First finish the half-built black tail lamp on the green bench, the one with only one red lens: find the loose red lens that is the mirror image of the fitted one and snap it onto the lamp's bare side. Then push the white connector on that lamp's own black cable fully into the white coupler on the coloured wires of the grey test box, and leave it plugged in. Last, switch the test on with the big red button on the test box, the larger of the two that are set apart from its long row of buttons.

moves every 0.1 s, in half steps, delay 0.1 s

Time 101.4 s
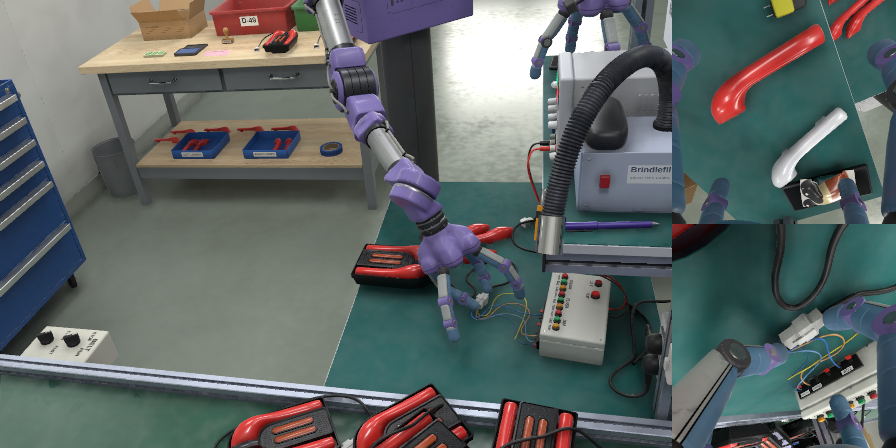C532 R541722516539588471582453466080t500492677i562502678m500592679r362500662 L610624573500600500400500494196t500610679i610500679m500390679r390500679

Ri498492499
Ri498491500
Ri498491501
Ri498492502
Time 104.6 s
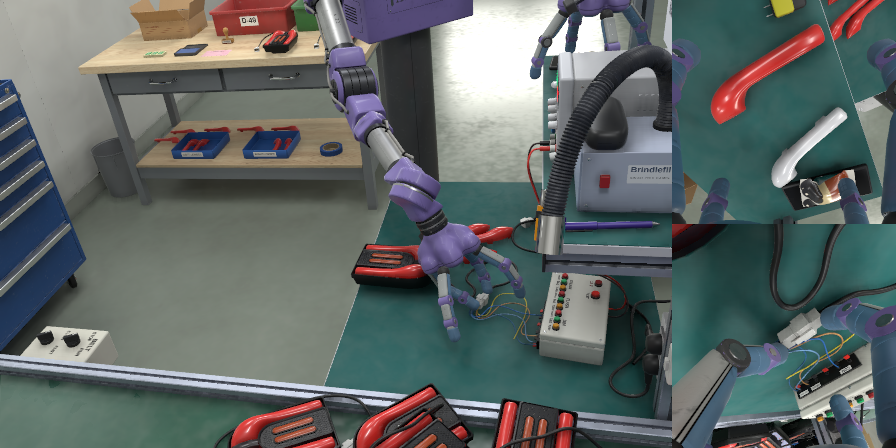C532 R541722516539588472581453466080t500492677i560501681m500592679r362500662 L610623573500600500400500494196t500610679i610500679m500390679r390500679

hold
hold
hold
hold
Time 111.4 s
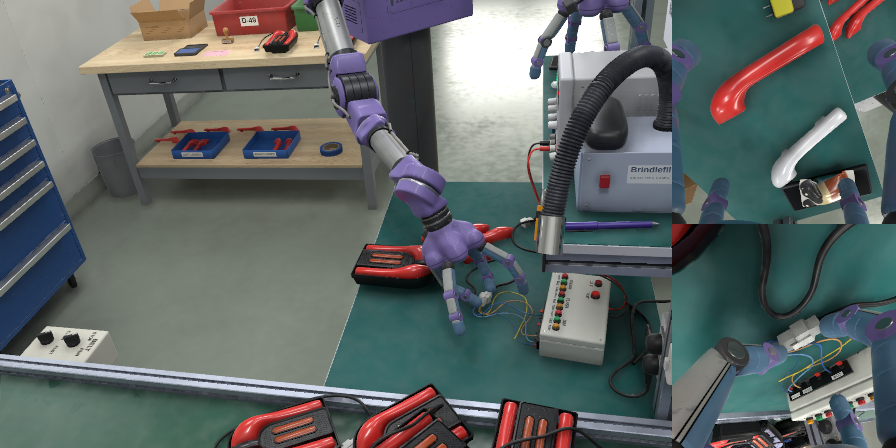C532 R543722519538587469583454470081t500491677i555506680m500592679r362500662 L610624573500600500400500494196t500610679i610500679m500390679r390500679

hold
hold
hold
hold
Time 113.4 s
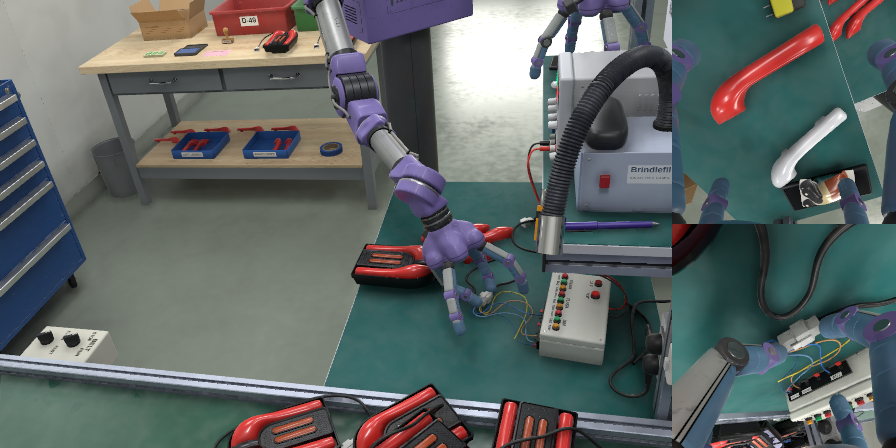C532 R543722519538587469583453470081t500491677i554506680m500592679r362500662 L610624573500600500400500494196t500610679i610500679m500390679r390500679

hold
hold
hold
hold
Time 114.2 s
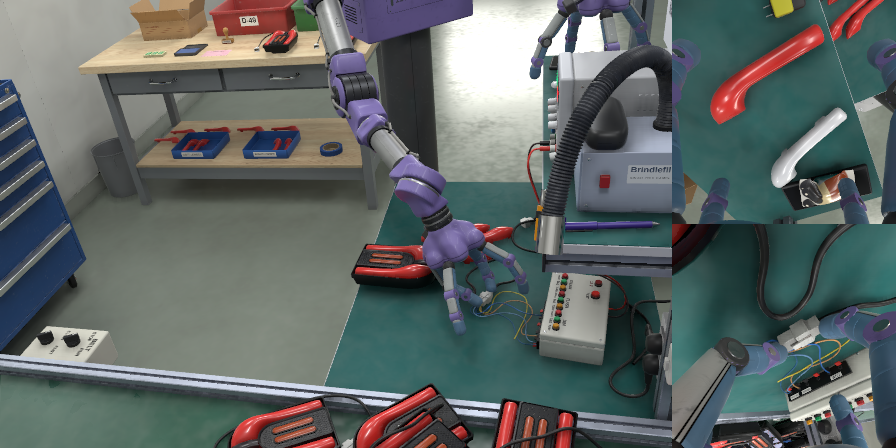C532 R543722519538587469583453470081t500491677i553507680m500592679r362500662 L610624573500600500400500494196t500610679i610500679m500390679r390500679

hold
hold
hold
hold
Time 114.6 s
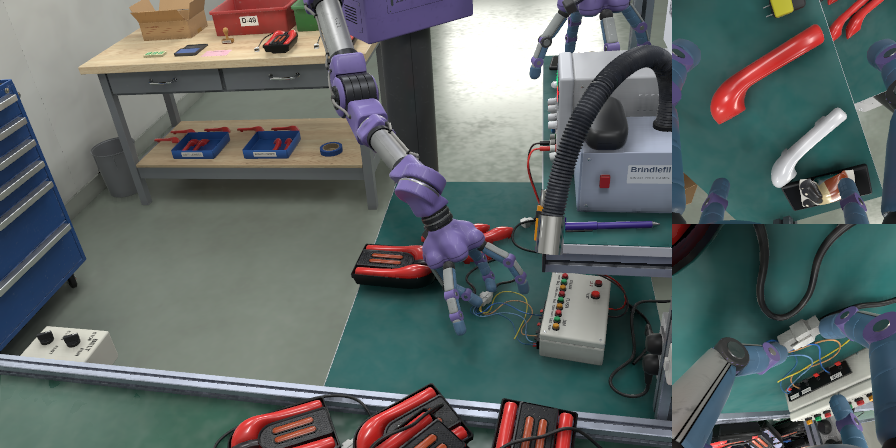C532 R544722519538587469583453470081t500491677i553507680m500592679r362500662 L610624573500600500400500494196t500610679i610500679m500390679r390500679

hold
hold
hold
hold
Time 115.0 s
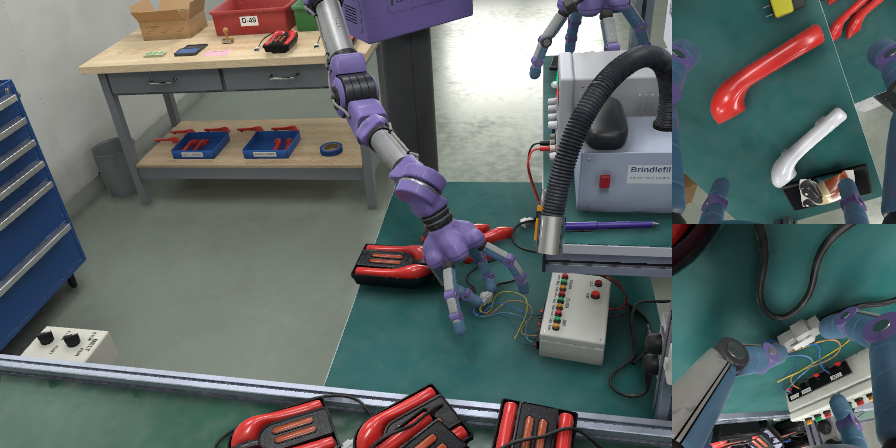C532 R544722519538587469583454470081t500491677i553507680m500592679r362500662 L610624573500600500400500494196t500610679i610500679m500390679r390500679

hold
hold
hold
hold
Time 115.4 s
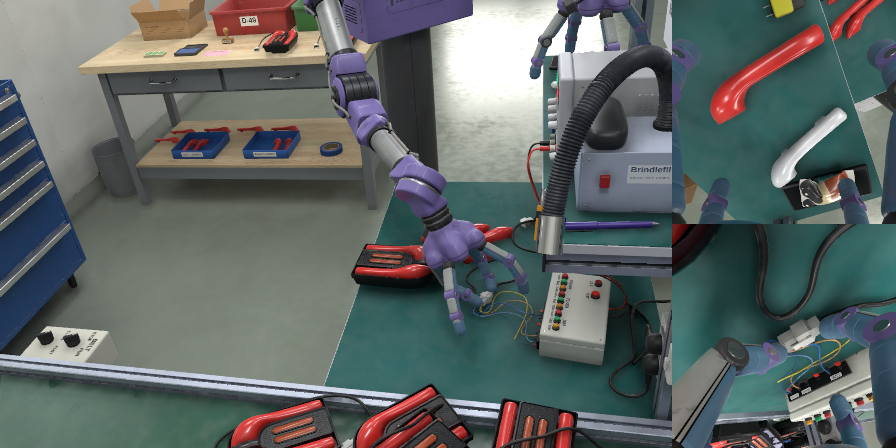C532 R544722519538587469583453470081t500491677i553507680m500592679r362500662 L610624573500600500400500494196t500610679i610500679m500390679r390500679

hold
hold
hold
hold
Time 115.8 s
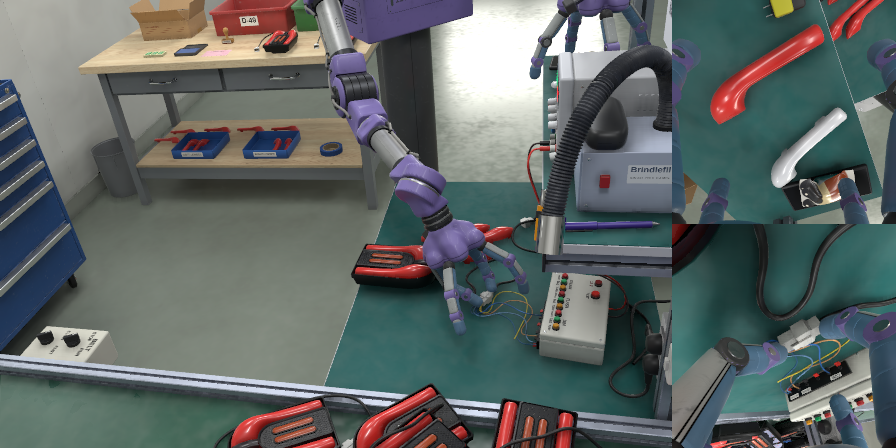C532 R544722519538587469583453470081t500491677i553507680m500592679r362500662 L610623573500600500400500494196t500610679i610500679m500390679r390500679

R511532515498500504500
R510532517493500505500
R512532519491502507500
R512532519493502505500
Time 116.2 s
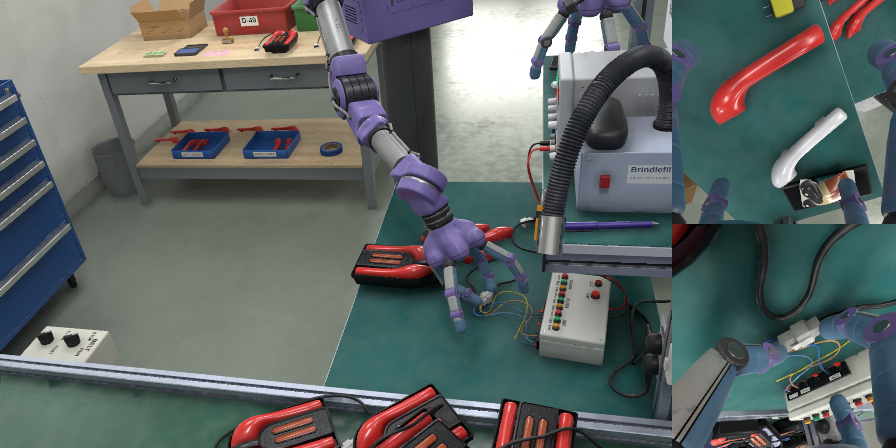C532 R544722520536587466584454472082t500491677i552508680m500592679r362500662 L610624573500600500400500494196t500610679i610500679m500390679r390500679

R512532517
hold
hold
hold
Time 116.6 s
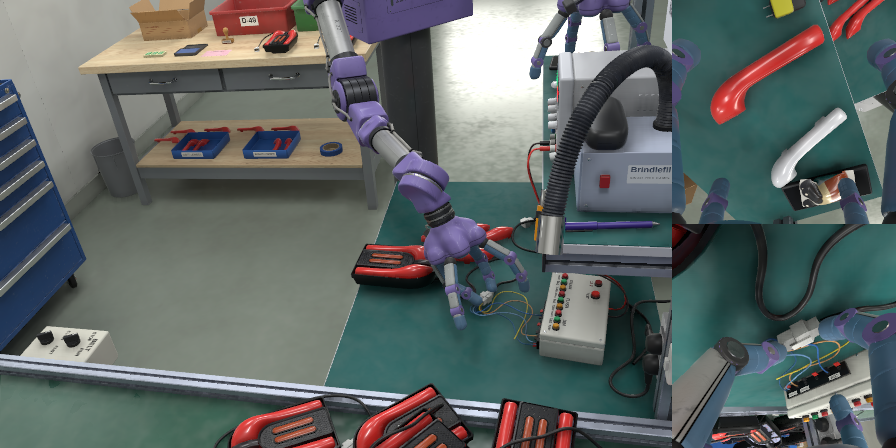C532 R544722520535587465585455472082t500490678i552508680m500592679r362500662 L610624573500600500400500494196t500610679i610500679m500390679r390500679

hold
hold
hold
hold
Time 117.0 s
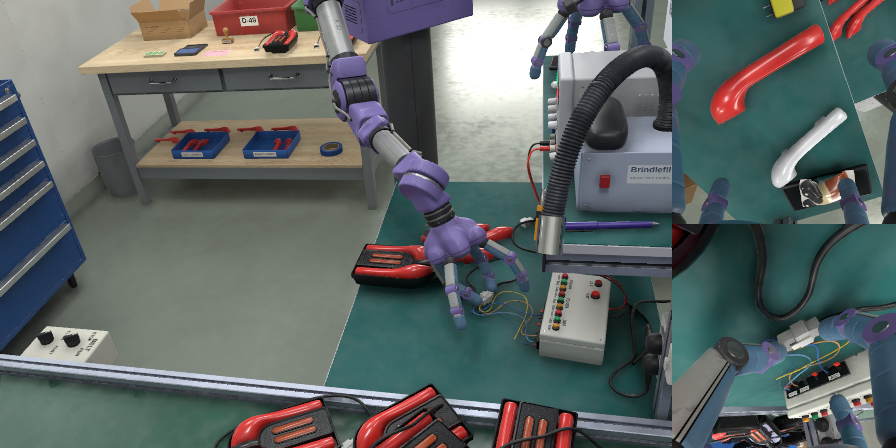C532 R544722520535587465585455472083t500490678i552508680m500592679r362500662 L610624573500600500400500494196t500610679i610500679m500390679r390500679

hold
hold
hold
hold
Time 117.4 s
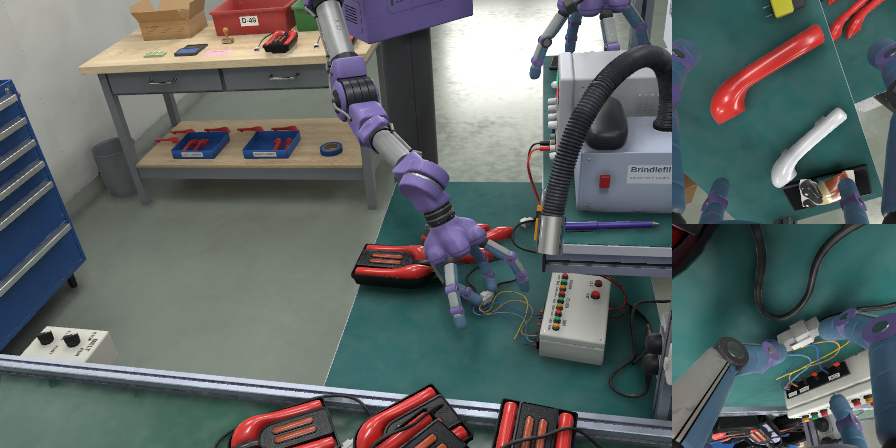C532 R544722520535587465585455472083t500490678i552508680m500592679r362500662 L610624573500600500400500494196t500610679i610500679m500390679r390500679

hold
hold
hold
hold
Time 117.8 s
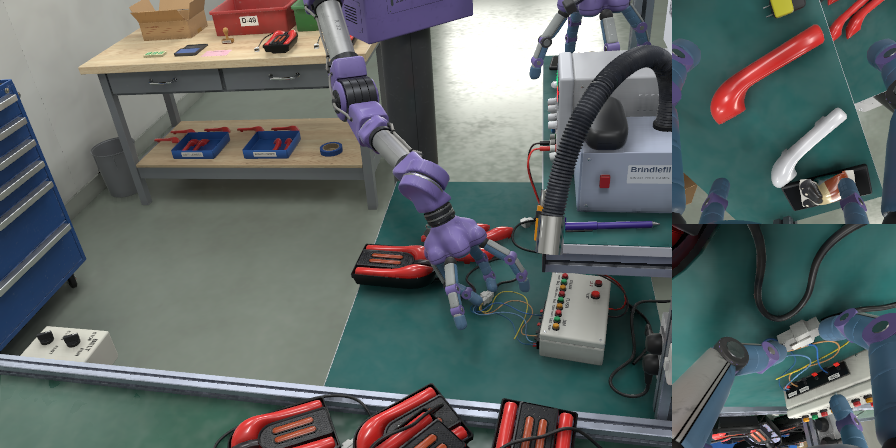C532 R544722520535587465585455472083t500490678i552508680m500592679r362500662 L610624573500600500400500494196t500610679i610500679m500390679r390500679

Ri496491502
hold
hold
hold
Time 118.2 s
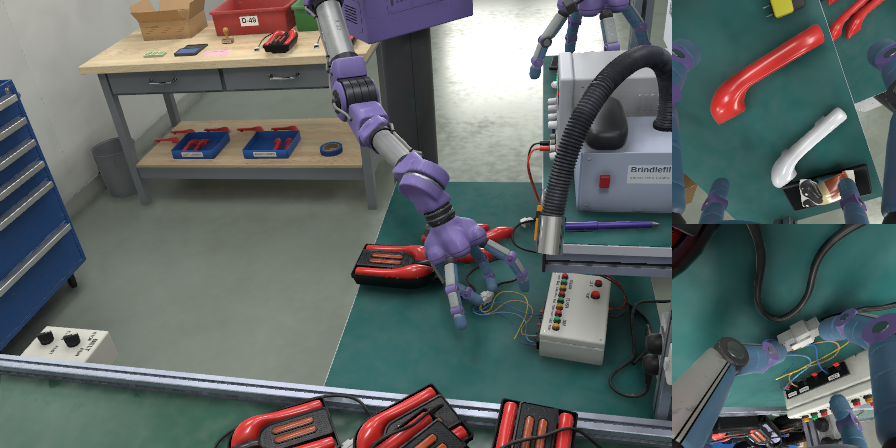C532 R544722520535587465585455472083t500490678i552508680m500592679r362500662 L610624573500600500400500494196t500610679i610500679m500390679r390500679

hold
hold
hold
hold
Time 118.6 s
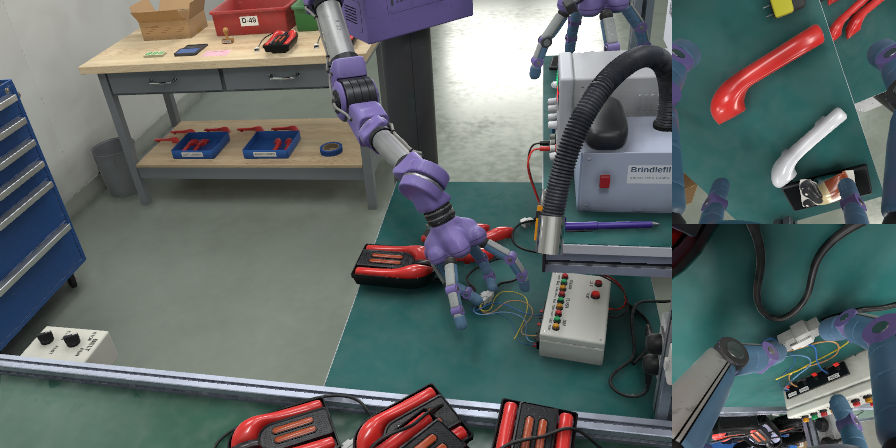C532 R544722520535587465585455472082t500490678i552508680m500592679r362500662 L610624573500600500400500494196t500610679i610500679m500390679r390500679

hold
hold
hold
hold
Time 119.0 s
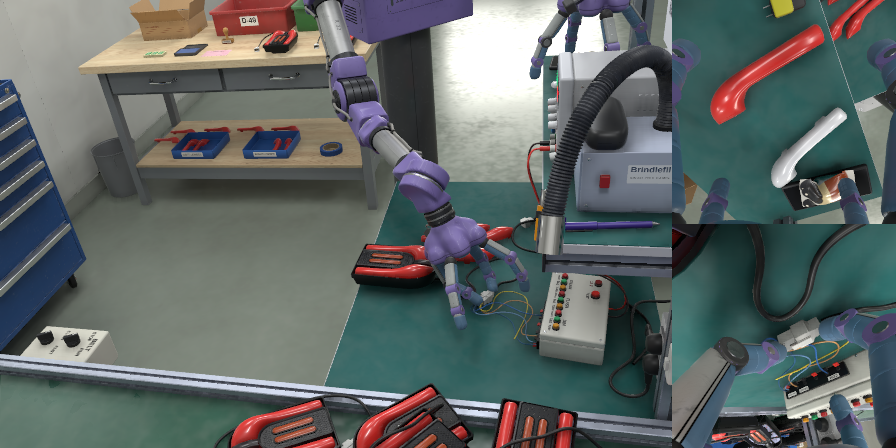C532 R544722520535587465585454472082t500490678i552508680m500592679r362500662 L610624573500600500400500494196t500610679i610500679m500390679r390500679

hold
hold
hold
hold
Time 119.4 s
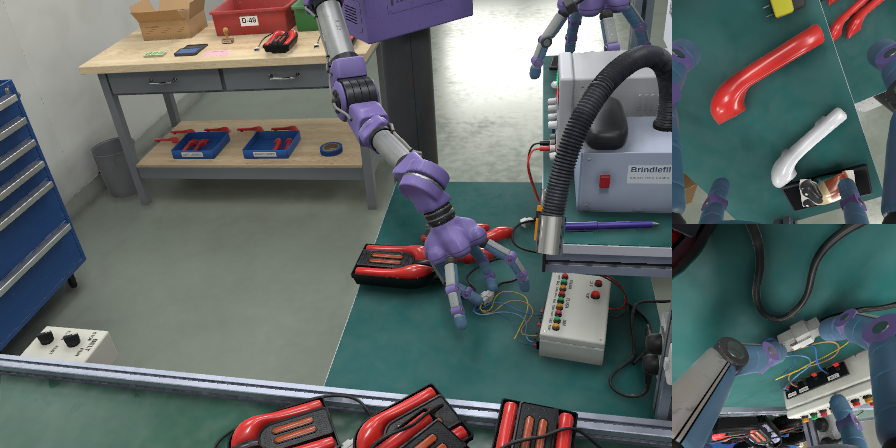C532 R544722520535587465585454472082t500490678i552508680m500592679r362500662 L610624573500600500400500494196t500610679i610500679m500390679r390500679

R509532513
R505526511
R503520506
R500512502
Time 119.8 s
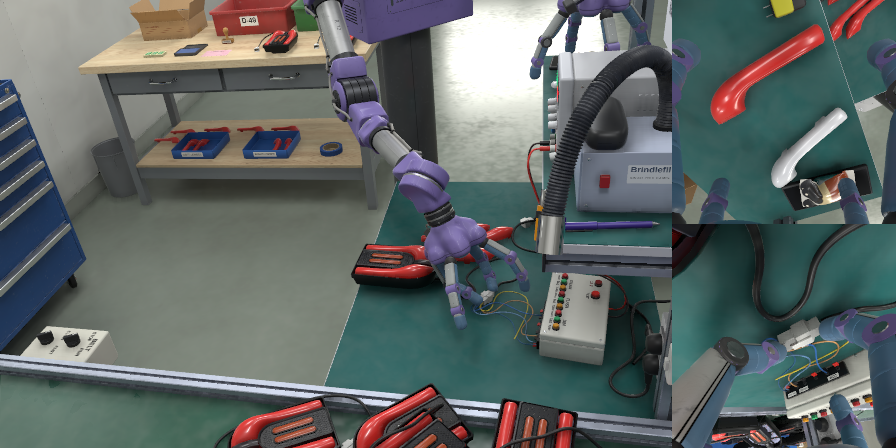C532 R544722520535587466585455472083t500490678i552508681m500592679r362500662 L610624573500600500400500494196t500610679i610500679m500390679r390500679

R498508498498500504500
R500508498
R500508500t500501500i494491500 L500500500
Ri493492500
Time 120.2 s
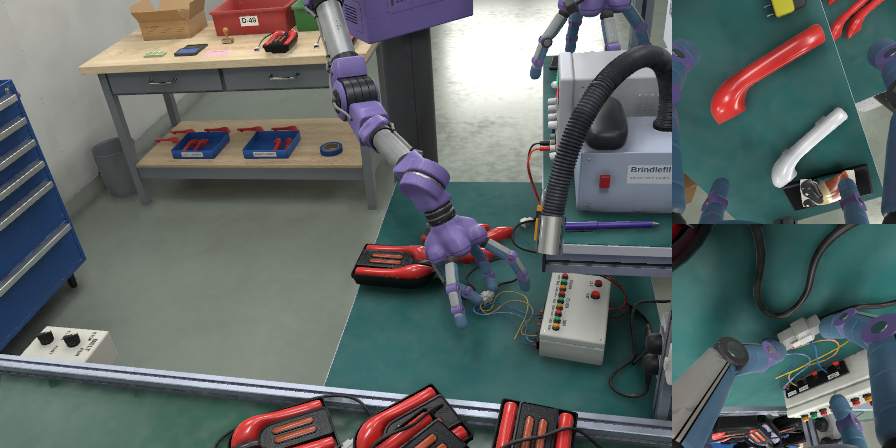C532 R544721520535587466585455472083t500489678i553507682m500592679r362500662 L610624573500600500400500494196t500610679i610500679m500390679r390500679

Rt500501501
hold
R498510500t500500499i513499501 L500500498
Rt500500499i514500501
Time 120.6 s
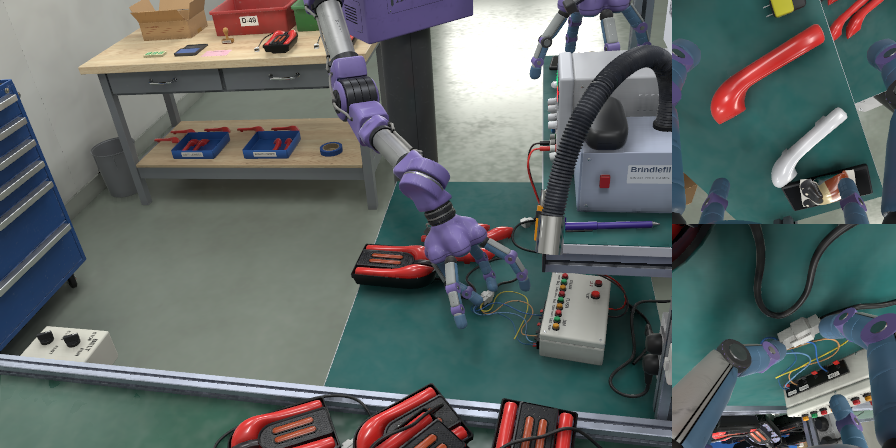C532 R544721520535587465585455472083t500490679i554508682m500592679r362500662 L610624573500600500400500494196t500610679i610500679m500390679r390500679

Ri515499501
Ri517497502
Ri517494502
Ri517492502
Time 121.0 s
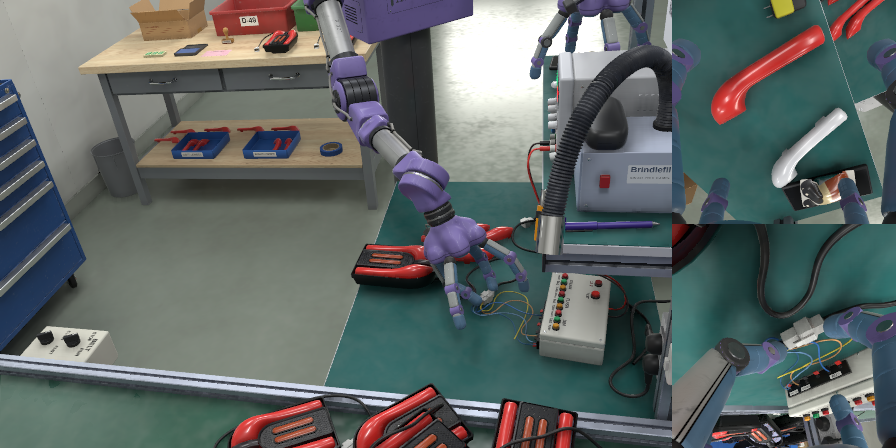C532 R543721519535587465585455472082t500490678i557509681m500592679r362500662 L610624573500600500400500494196t500610679i610500679m500390679r390500679

Ri517491502
R502510504500500502500i517490502
Ri517490502
Ri517490501
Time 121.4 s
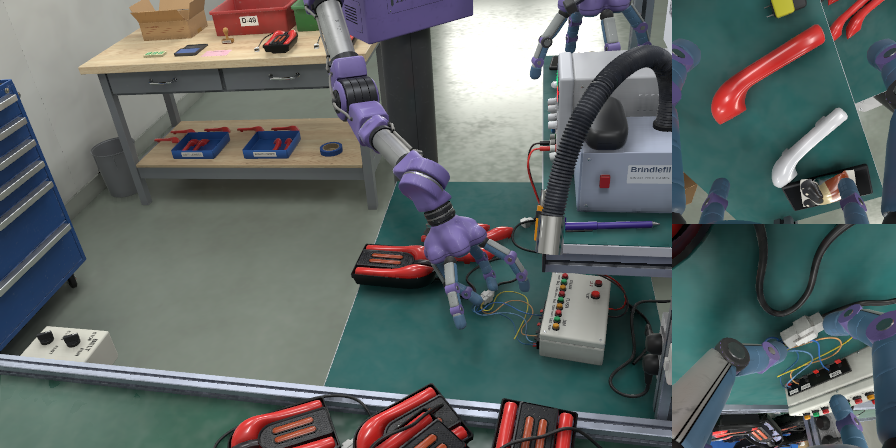C532 R544721519535587465585455472082t500490678i558507681m500592679r362500662 L610624573500600500400500494196t500610679i610500679m500390679r390500679

hold
Ri517492501
Ri517493501
Ri517494501
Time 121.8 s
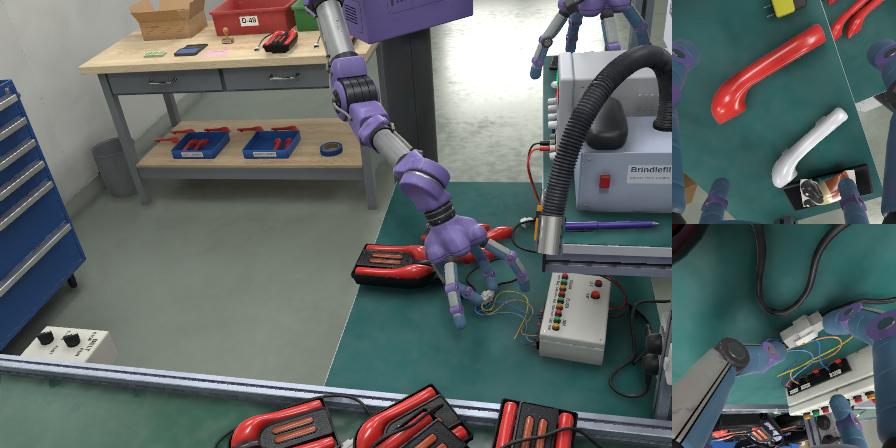C532 R544721519535587465584455471082t500490678i559506681m500592679r362500662 L610624573500600500400500494196t500610679i610500679m500390679r390500679

Ri517495501
Ri517496501
R499508506
R499488506i517496501
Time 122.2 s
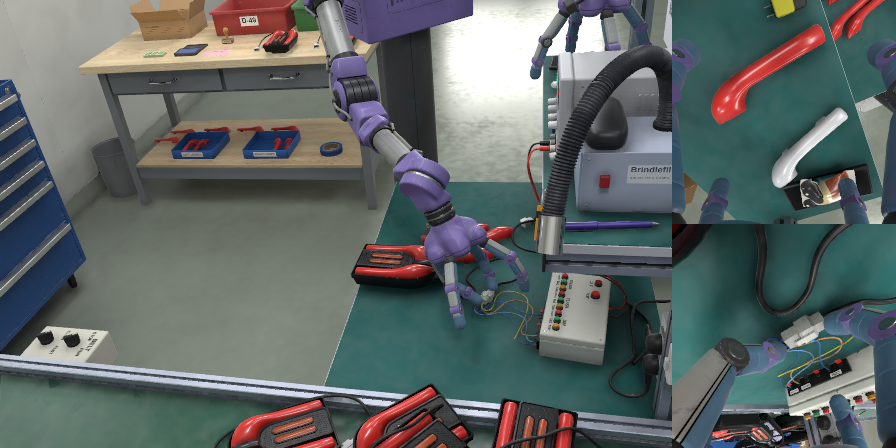C532 R544721519534587465585455472082t500490678i561507681m500592679r362500662 L610624573500600500400500494196t500610679i610500679m500390679r390500679

R500466504i517496501
R500452500i513499501
R502452498i498500499
R502470500i494498499
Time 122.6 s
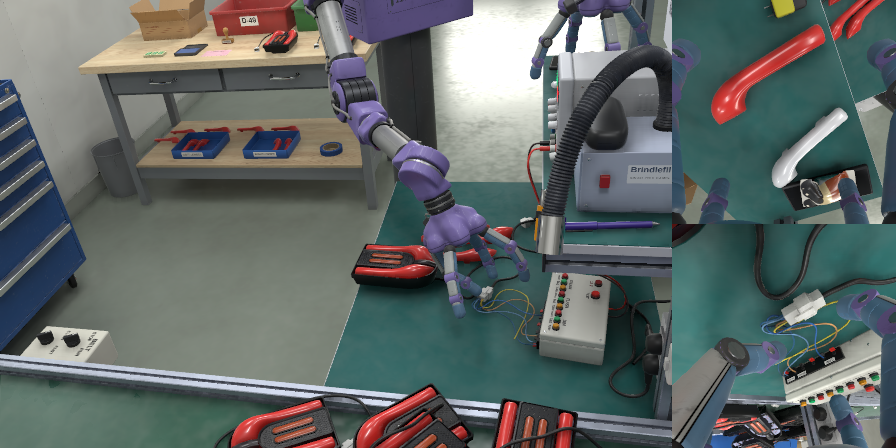C532 R544713520534587465585456472083t500490678i577504682m500592679r362500662 L610624573500600500400500494196t500610679i610500679m500390679r390500679

hold
Ri495497498
Ri496498498
Rt500511493i487499498m500502501r507500505
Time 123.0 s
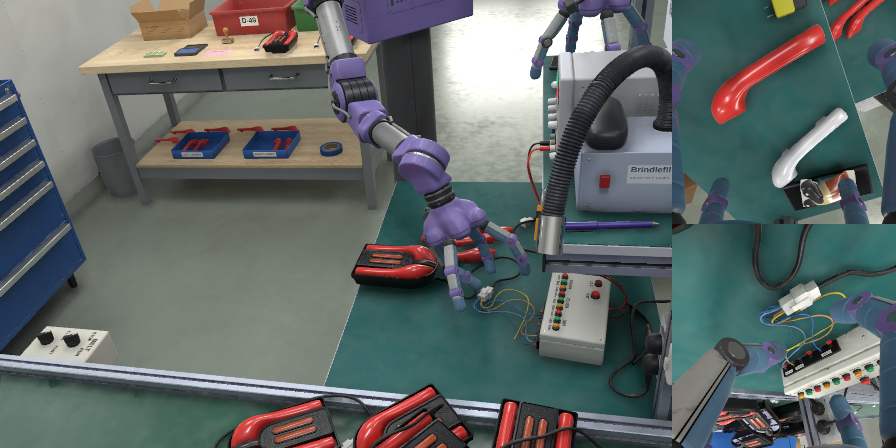C532 R544711520534587465585456472083t500490678i569500680m500592679r362500662 L610624573500600500400500494196t500610679i610500679m500390679r390500679

Rt500527479i494500503r511500508
Rt500526478i494500503m500502501r515500509
Rt500523475i484500497m500504500r516500508
Rt500519473i484500497m500504500r516500507
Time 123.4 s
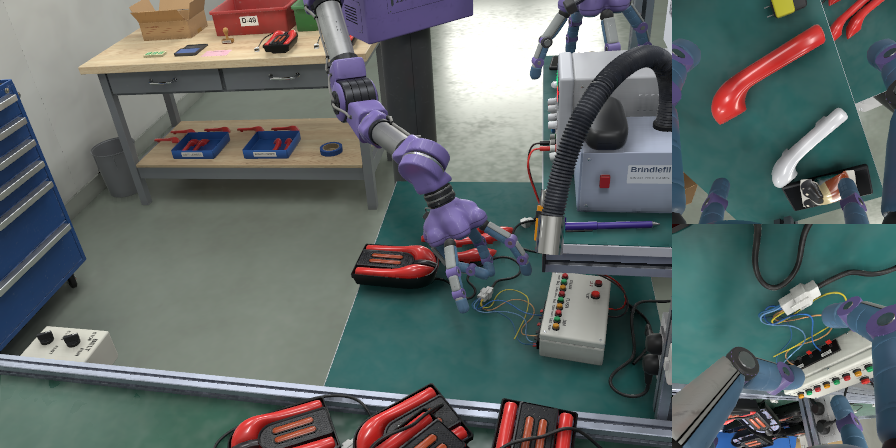C532 R544711520534587465585456472056t500520653i558500681m500596680r377500671 L610624573500600500400500494196t500610679i610500679m500390679r390500679

Rt500515478i484500497m500504500r516500507
Ri485500495m500504500r516500506
Rt500502490i485500495m500504500r515500505
Rt500500494i485500494m500504500r514500504
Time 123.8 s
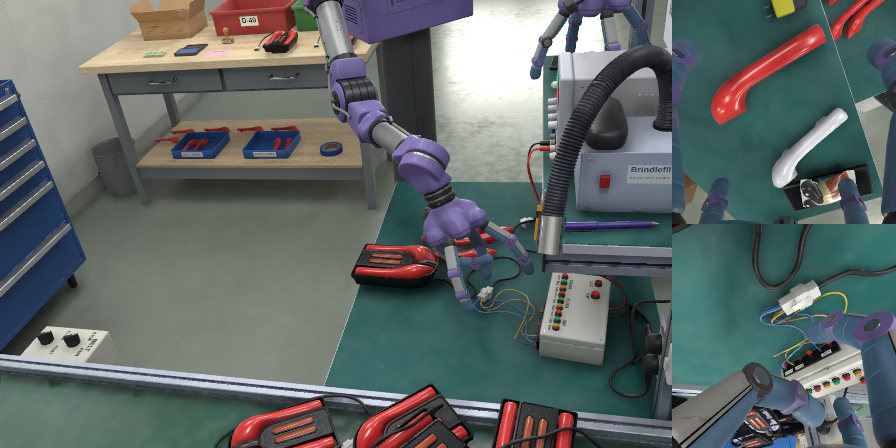C532 R544711520534587465585456472047t500535630i537500675m500602680r397500679 L610624573500600500400500494196t500610679i610500679m500390679r390500679

Rt500499497i486500494m500505500r513500504
Rt500500496i486500493m500505499r512500503
Rt500500495i487500492m500505499r511500503
Ri487500492r511500503
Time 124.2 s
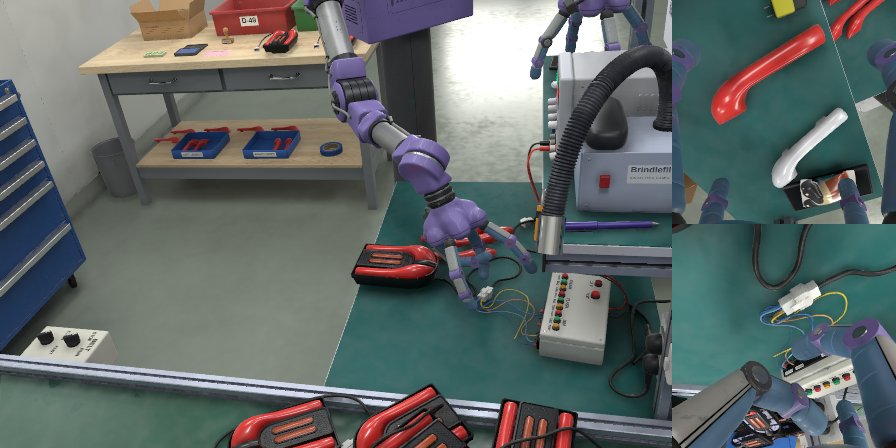C532 R544711520534587465585456472053t500534623i519500667m500608679r412500683 L610624573500600500400500494196t500610679i610500679m500390679r390500679

R502500500502502498500i488500492r511500503
R512496505507508491500i488500491r512500502
R523490512514518481500i489500490r513500501
R534486520523526474500i489500490r513500501
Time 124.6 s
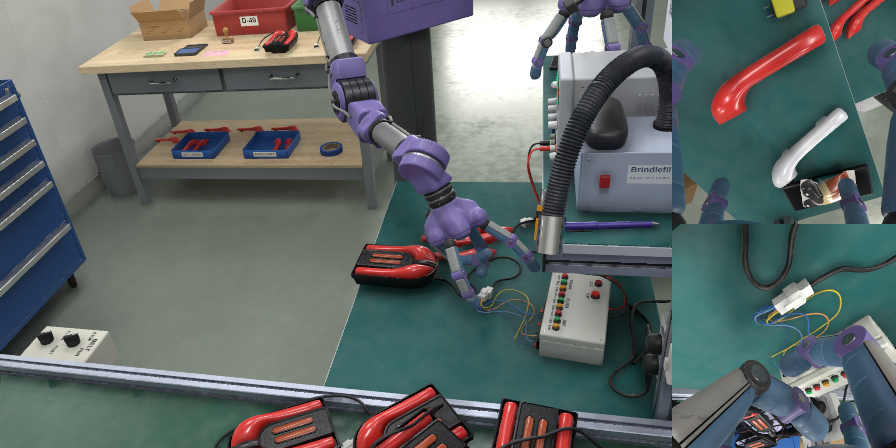C532 R546710521538587467580452464055t500534621i505500656m500610679r426500686 L610624573500600500400500494196t500610679i610500679m500390679r390500679

R544484523529532467500i490500489r512500501
R548484525532536463500i490500489r511500501
R548484527532536461500i491500489r511500501
R548484527532536461500i492500488r512500500
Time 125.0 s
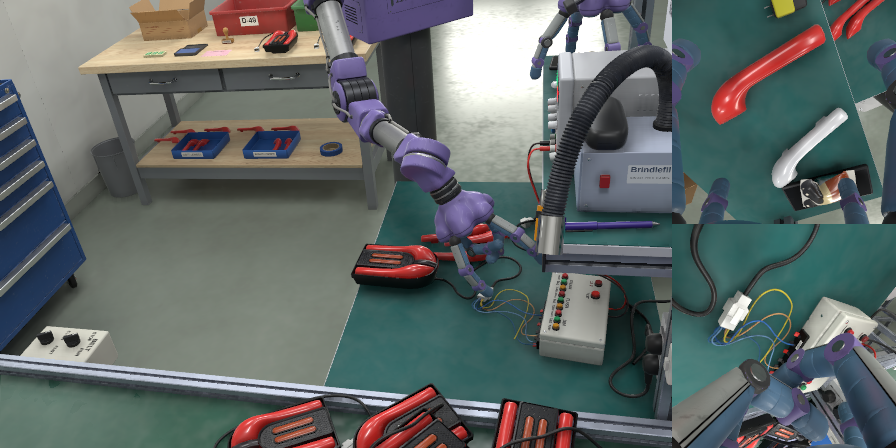C532 R557707526552581473553445435055t500534621i493500644m500610679r441500687 L610624573500600500400500494196t500610679i610500679m500390679r390500679

R548484525532536463500i492500488r512500499
R550484525532536463500i492500488r513500499
R550488525532536461500i492500488r512500499
R548490523530536461500i493499488r511500499
